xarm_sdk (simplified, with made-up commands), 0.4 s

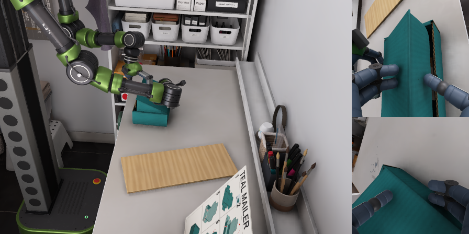R 581 -9 72, 11 64 -76, 48 -70 -52, 54, tips 0 -36 133, 12 35 134, -12 35 134. L 462 -27 99, 47 -50 -73, -79 14 -60, 37, tips 0 28 130, 12 -25 130, -12 -26 130. Base. Camera 608 -1318 923, 0 81 -59, 100 3 5
right.set_servo_cartesian([581.4, -9.1, 71.8, -145.4, -22.9, 19.4])
right.set_gripper_position(362)
right.move_thumb(0.0, -36.0, 133.4)
right.move_index(11.5, 34.7, 134.3)
right.move_middle(-11.5, 35.0, 134.5)
left.set_servo_cartesian([462.3, -27.4, 98.6, -140.6, -18.8, -115.3])
left.set_gripper_position(247)
left.move_thumb(0.0, 28.4, 129.9)
left.move_index(11.5, -24.9, 130.2)
left.move_middle(-11.5, -26.0, 130.4)
base.move(0.0, 0.0, 0.0)

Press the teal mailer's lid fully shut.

right.set_servo_cartesian([581.4, -8.9, 71.9, -145.4, -22.8, 19.4])
right.set_gripper_position(346)
right.move_thumb(0.0, -35.5, 133.4)
right.move_index(11.5, 34.6, 134.3)
right.move_middle(-11.5, 30.2, 133.5)
left.set_servo_cartesian([462.4, -28.2, 96.7, -140.7, -18.9, -115.7])
left.set_gripper_position(216)
left.move_thumb(0.0, 24.3, 129.2)
left.move_index(11.5, -24.5, 130.1)
left.move_middle(-11.5, -24.0, 130.5)
base.move(-0.1, 0.1, 0.0)
